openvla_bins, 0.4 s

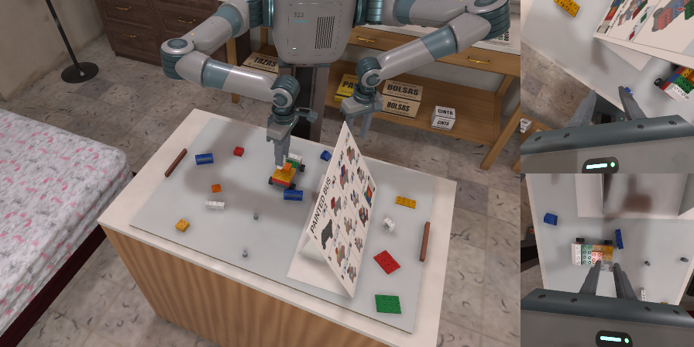R 70 -50 1195, 2 67 75, -47 67 -58, 31. L 325 -125 1278, 2 66 75, -93 29 -24, 54. Base. Camera 1876, -2 -66 -75

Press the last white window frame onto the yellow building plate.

146 132 142 129 124 123 0 191 154 119 126 64 56 108 128 128 128
